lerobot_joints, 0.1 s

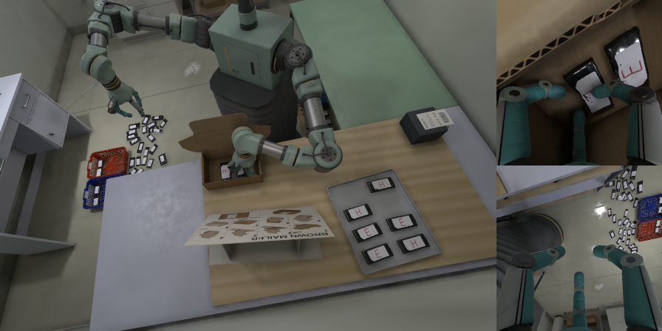R joints 127 53 -116 102 -103 109 -77, 465 -315 1059, 0 0 -100, -6 -100 0, 50, tips 0 -33 147, 28 16 147, -29 16 147. L joints 72 44 -78 126 -140 109 -7, 413 159 860, 9 -11 -99, 62 -77 14, 43, tips 0 29 133, 25 -15 133, -25 -15 133. Torso joints 326. Base. Camera 698 496 1785, -30 -32 -90, -52 84 -13
{"right_j1.pos": 127.4, "right_j2.pos": 52.6, "right_j3.pos": -116.5, "right_j4.pos": 102.3, "right_j5.pos": -102.8, "right_j6.pos": 108.7, "right_j7.pos": -77.0, "right_grip.pos": 35, "right_thumb_x.pos": 0.0, "right_thumb_y.pos": -33.0, "right_thumb_z.pos": 146.7, "right_index_x.pos": 28.4, "right_index_y.pos": 16.5, "right_index_z.pos": 147.0, "right_middle_x.pos": -28.8, "right_middle_y.pos": 16.3, "right_middle_z.pos": 147.2, "left_j1.pos": 72.0, "left_j2.pos": 44.5, "left_j3.pos": -78.2, "left_j4.pos": 126.2, "left_j5.pos": -140.0, "left_j6.pos": 108.9, "left_j7.pos": -6.9, "left_grip.pos": 30, "left_thumb_x.pos": 0.0, "left_thumb_y.pos": 29.3, "left_thumb_z.pos": 132.7, "left_index_x.pos": 25.4, "left_index_y.pos": -15.1, "left_index_z.pos": 132.6, "left_middle_x.pos": -25.3, "left_middle_y.pos": -14.6, "left_middle_z.pos": 132.5, "t1.pos": 325.7, "forward.pos": 0.0, "left.pos": 0.0, "turn_left.pos": 0.0}

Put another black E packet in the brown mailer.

{"right_j1.pos": 127.4, "right_j2.pos": 52.6, "right_j3.pos": -116.5, "right_j4.pos": 102.3, "right_j5.pos": -102.9, "right_j6.pos": 108.7, "right_j7.pos": -77.0, "right_grip.pos": 35, "right_thumb_x.pos": 0.0, "right_thumb_y.pos": -34.0, "right_thumb_z.pos": 146.8, "right_index_x.pos": 28.2, "right_index_y.pos": 16.7, "right_index_z.pos": 147.5, "right_middle_x.pos": -29.2, "right_middle_y.pos": 16.4, "right_middle_z.pos": 147.0, "left_j1.pos": 74.5, "left_j2.pos": 44.9, "left_j3.pos": -77.2, "left_j4.pos": 126.8, "left_j5.pos": -137.8, "left_j6.pos": 110.7, "left_j7.pos": -7.6, "left_grip.pos": 30, "left_thumb_x.pos": 0.0, "left_thumb_y.pos": 29.1, "left_thumb_z.pos": 132.5, "left_index_x.pos": 25.5, "left_index_y.pos": -14.8, "left_index_z.pos": 132.5, "left_middle_x.pos": -25.0, "left_middle_y.pos": -14.7, "left_middle_z.pos": 132.5, "t1.pos": 325.7, "forward.pos": -0.1, "left.pos": 0.1, "turn_left.pos": 0.0}
